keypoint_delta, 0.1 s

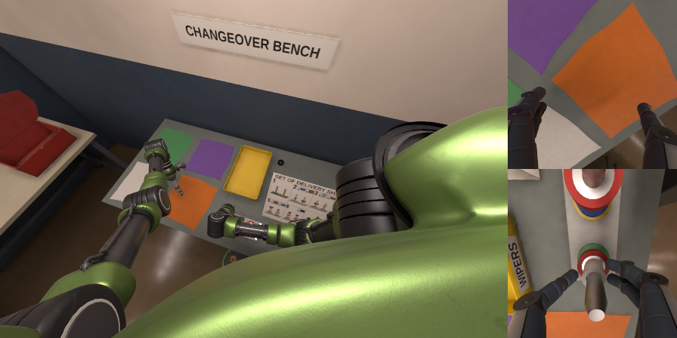R -121 899 180, 1 100 -1, -24 -1 -97, 40, tips 0 -29 145, 12 28 146, -12 28 146. L -415 858 377, 0 100 0, 37 0 -93, 126, tips 0 75 145, 12 -74 147, -12 -74 147. Base. Head -22 62. Camera 981, 0 88 47, 100 0 0

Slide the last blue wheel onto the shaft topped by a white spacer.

R500500500502500509497500491t500495500i500505500m500504500 L500500500 B500500500
